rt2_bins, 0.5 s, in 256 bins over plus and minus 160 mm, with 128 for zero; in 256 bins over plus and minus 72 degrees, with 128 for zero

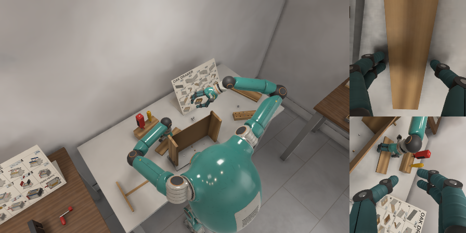R 406 -172 363, 39 64 -66, 56 40 72, 34, tips 0 -26 146, 12 25 147, -12 25 146. L 466 14 18, 0 0 -100, 97 25 0, 83, tips 0 51 145, 12 -50 146, -12 -49 146. Base. Camera -220 450 1403, 48 -36 -80, -61 -79 -2

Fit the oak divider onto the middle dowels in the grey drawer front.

0 128 128 128 128 128 128 188 128 128 128 128 128 128 128 128 128 128 128 126 128 128 128 131 128 118 128 128 138 128 128 138 128 128 128 128
